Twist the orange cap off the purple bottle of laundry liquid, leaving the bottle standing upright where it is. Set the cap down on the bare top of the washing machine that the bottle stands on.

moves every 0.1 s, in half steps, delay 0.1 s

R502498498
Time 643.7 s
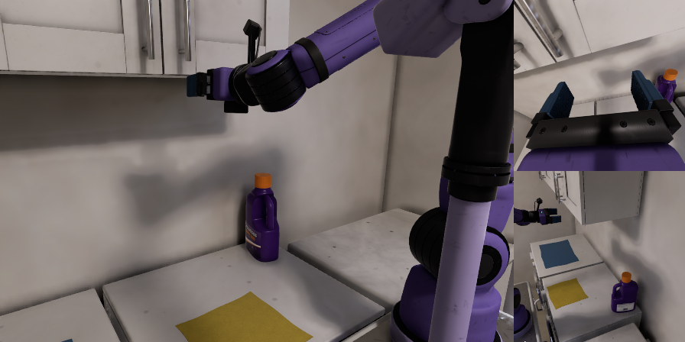C514 R480502432442506581582507558094e602454399

R513502505490500510500
R533510515474500525500
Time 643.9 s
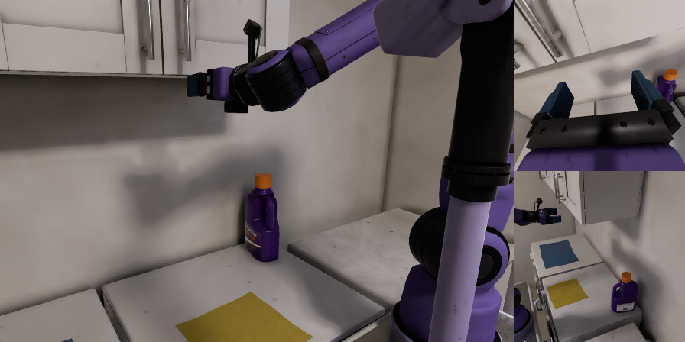C514 R481503433442507581581511557094e604454400

R555518530457502540500
R569524542439504552500
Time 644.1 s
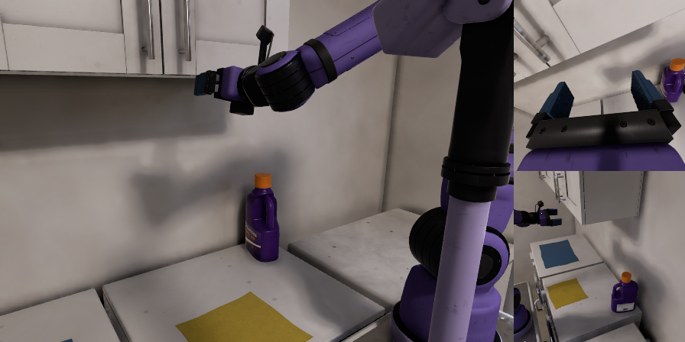C514 R487505436441512580578532553094e610455400

R571528548432506559500
R569530552428510560500e584522518
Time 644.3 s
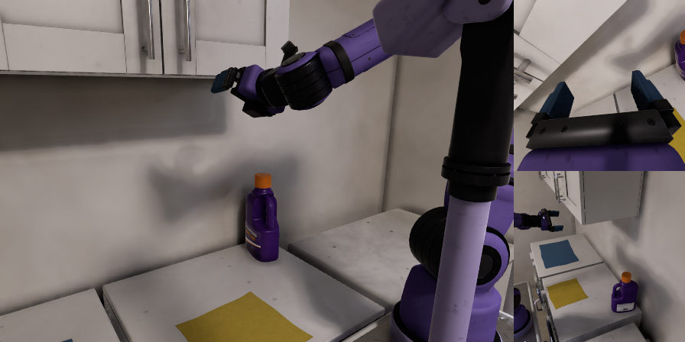C514 R494508442439518577568562539094e620457401

R562530552428512558500e575522522
R558532554426516556500e567522521
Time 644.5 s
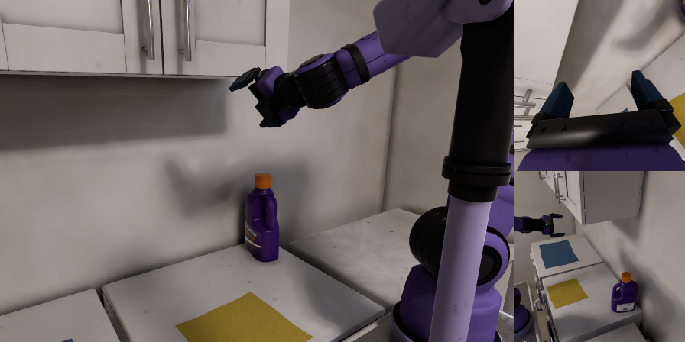C514 R503513450437527573548587510094e629460404

R552532554427520554500e555522518
R549534558425522553500e549520519
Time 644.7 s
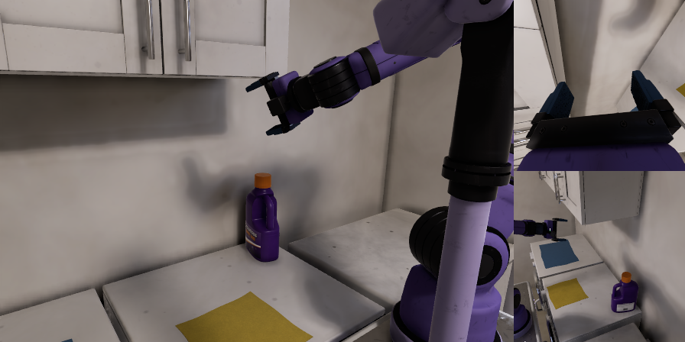C514 R507516455436533570534593487094e635462406

R543534558426526549500e537516518
R536534559424530547500e525512518
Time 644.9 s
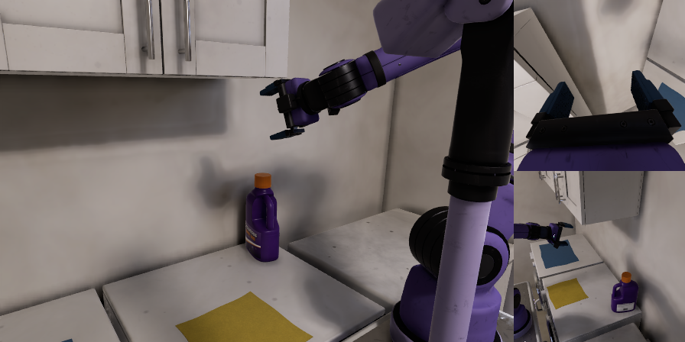C514 R513521463436542564508587451094e640464408

R530534560425532545500e515508518
R528534561425536543500e504504517
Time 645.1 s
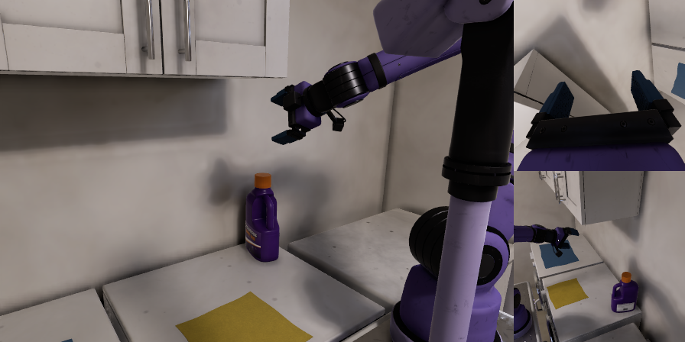C514 R515524468436547561492574434094e641465410

R524534560426540541500e494500519
R518534559428542538500e486498526
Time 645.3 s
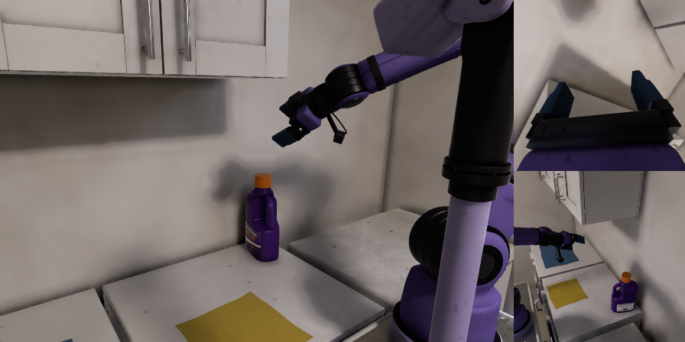C514 R518529477437555554465542416094e641465412

R515532563429544534500
R512532560430546530500
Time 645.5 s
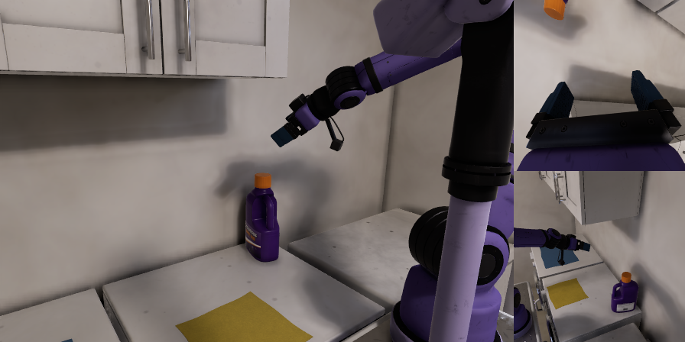C514 R519532482438560550451520415094e639465416

R508532559430550528500e489510567
R506532559431554524500e486512573
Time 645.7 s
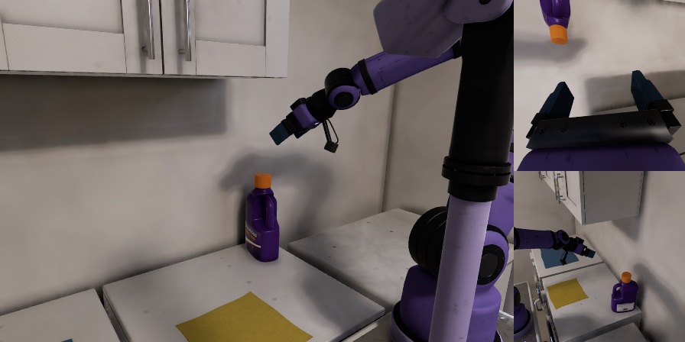C514 R520536489440567545435492425094e638466423

R503534560430556520500e475508566
R500532557433558516500e463504557
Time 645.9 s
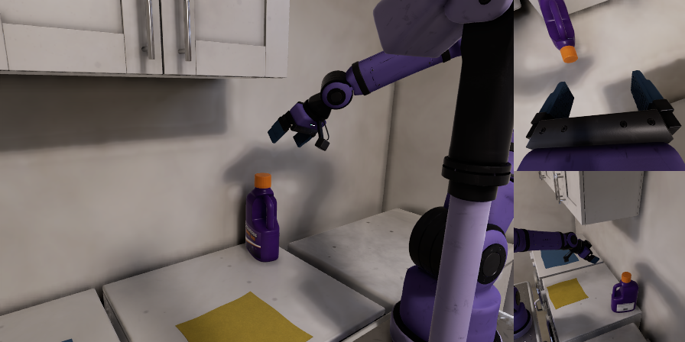C514 R520541498445575537420464453094e635467431

R496530554438560513500e453498549
R494530554441564508500e443496545
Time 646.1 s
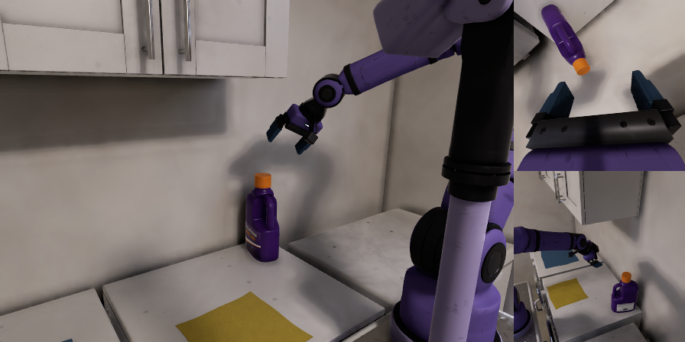C514 R520544502449580532414455475094e630467437

R493530552444564502500e433496543
R491528551447566499500e428498542
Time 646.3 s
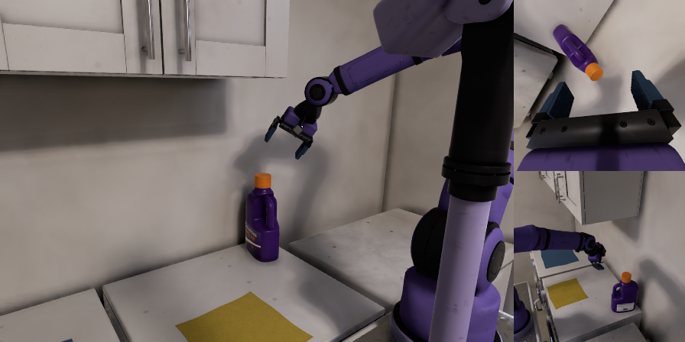C514 R519548509455586526413452508094e623466442

R489528553450566495500e438510558
R486530554455566490500e447526576
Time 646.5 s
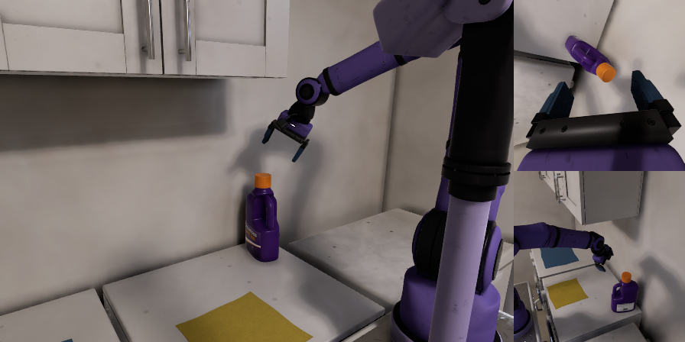C514 R518551515463591519418458539094e616467448

R483536560461566483500e449542593
R480540565464566478500e441552602
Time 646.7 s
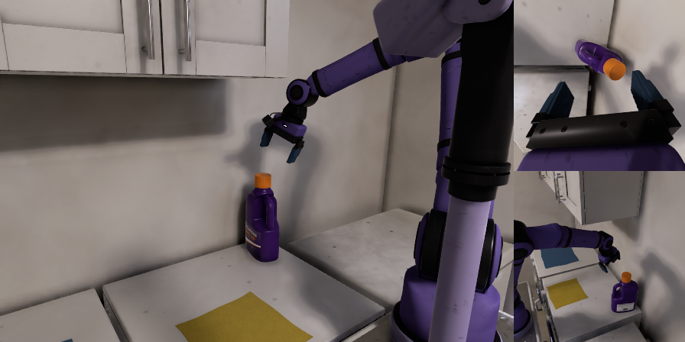C514 R516555522473595512429472565094e611472459

R474544572471560475500e424554594
R467546577479550473500e410558587
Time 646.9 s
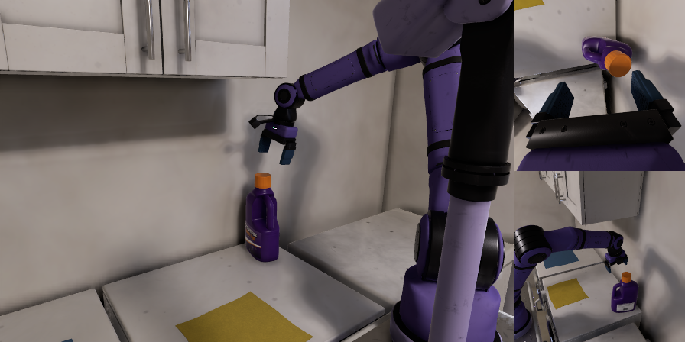C514 R513560530484599506444487582094e603478469

R467542568487538475500e422562577
R477532548494524482500e451558563
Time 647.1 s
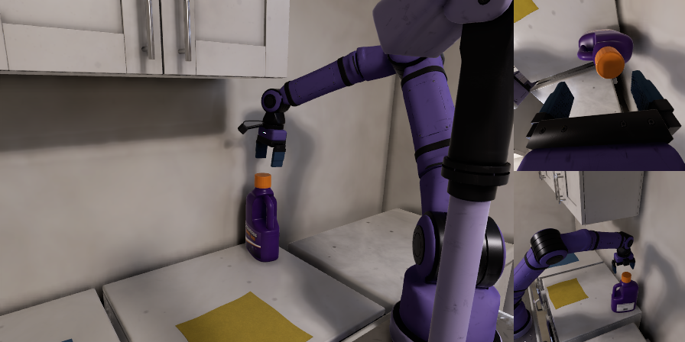C514 R509565538495600501457497590094e594485479

R488518528496512491500e477540540
R494506509e490518516
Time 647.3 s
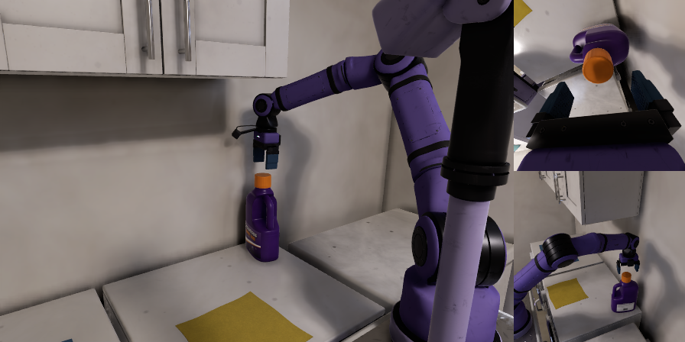C514 R508568542500600499462501592094e591490483

R498498500502500498500e497504503
hold
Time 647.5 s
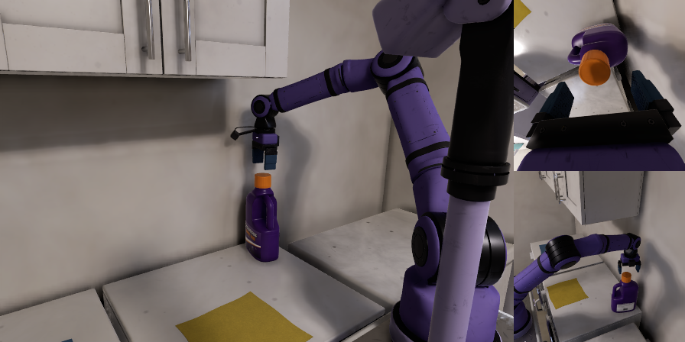C514 R507568542500600500462500593094e591490484

R500498498500500500460
R500498498500500500460
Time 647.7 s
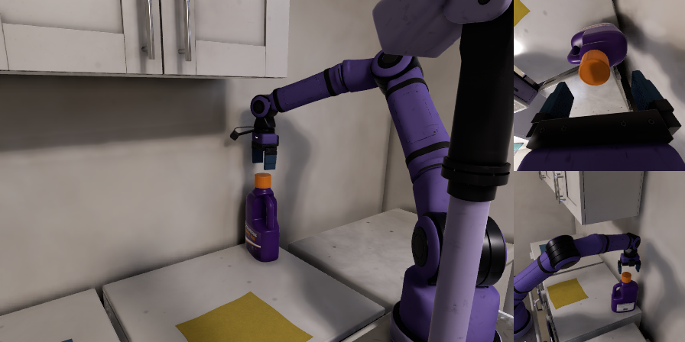C514 R507568542500600500462500593086e591490484

R500496498500500500460
R501496496500498500462
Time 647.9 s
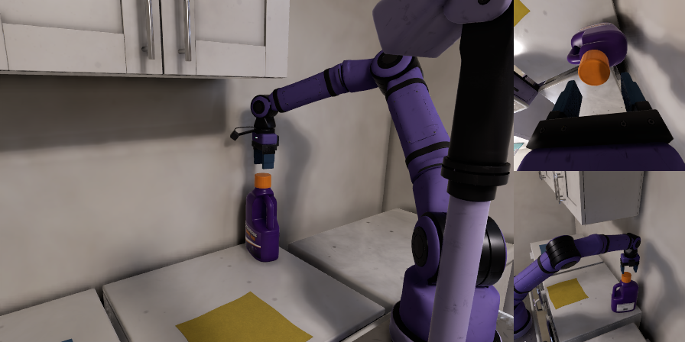C514 R507568542500600500462500593053e590491484

hold
hold
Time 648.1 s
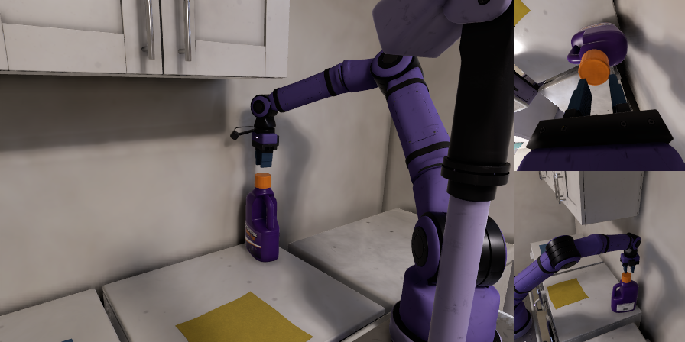C514 R507568542500600500461500592026e591491484

hold
R501512494
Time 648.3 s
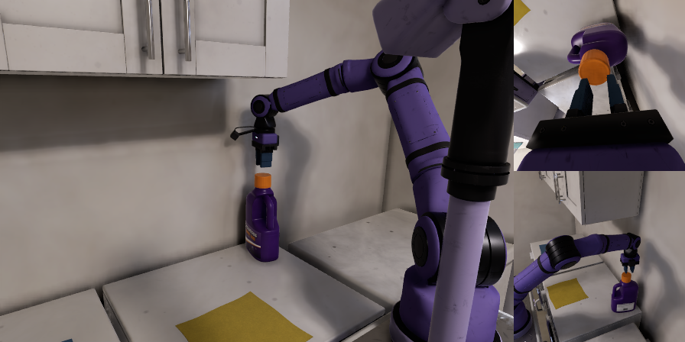C514 R507568542500600500461500592026e591491484

R501534486
R501544486e514522519
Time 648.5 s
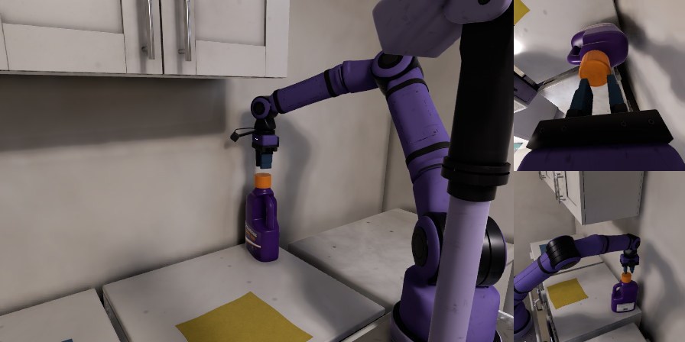C514 R508571541501600500461501592026e591491485

R502538492e517528524
R502526498
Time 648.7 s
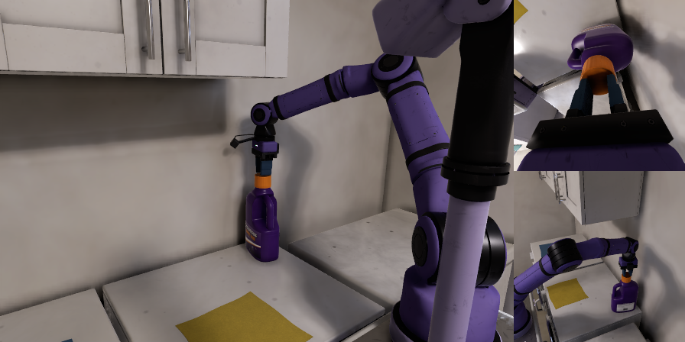C514 R508575540500600500461500592026e593494487

R500520498500502500500
hold
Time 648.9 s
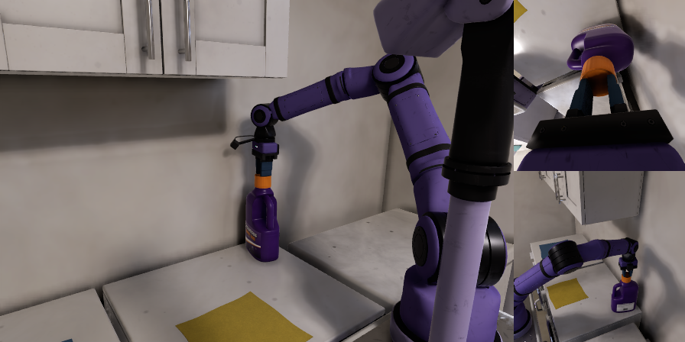C514 R508575540501600500462500592026e593494487

R500520498500500502500
hold
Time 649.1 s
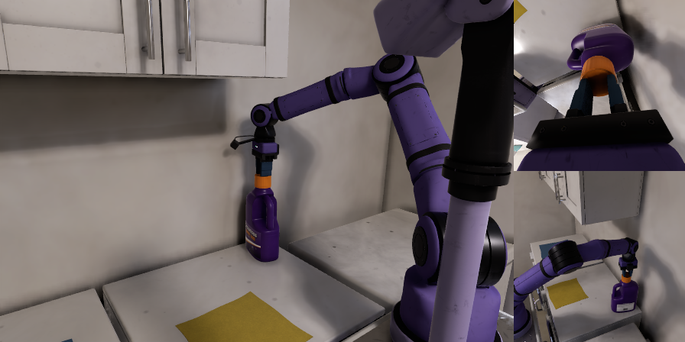C514 R508575540500600500461500592026e593494487

hold
R500526498
